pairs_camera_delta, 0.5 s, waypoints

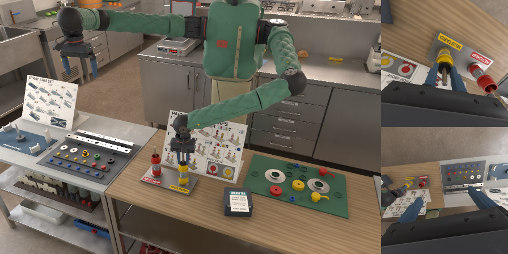R -439 -219 1166, 0 83 55, -97 -13 20, 110. L -34 164 1376, -1 84 55, -99 -9 12, 29. Base. Camera 1044, 0 -84 -55

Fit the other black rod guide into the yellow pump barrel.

R: position x=+0 y=+0 z=+0 | L: position x=+1 y=+0 z=+1 grip=+13 | base forward=+0 left=+0 turn_left=+0.0
